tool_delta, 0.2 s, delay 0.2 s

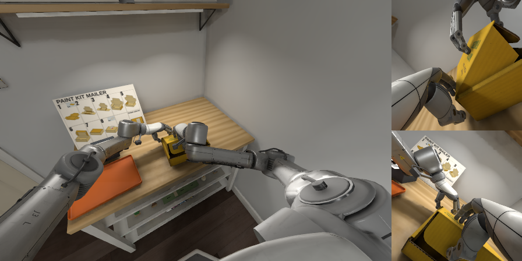R -83 531 495, -10 98 19, -48 -22 85, 68, tips 12 8 133, 25 92 135, 6 92 135, -11 92 131. L -181 610 594, 31 93 19, -79 37 -50, 43, tips 14 -21 134, 25 -80 135, 7 -80 135, -12 -81 131. Base. Camera 1457, 0 68 74, 100 0 0

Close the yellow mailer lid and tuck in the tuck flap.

R502497511494500500487t501507500i500499500m501500500r500500500 L500500500500500500499t500500500i500500500m500500501 B500500500
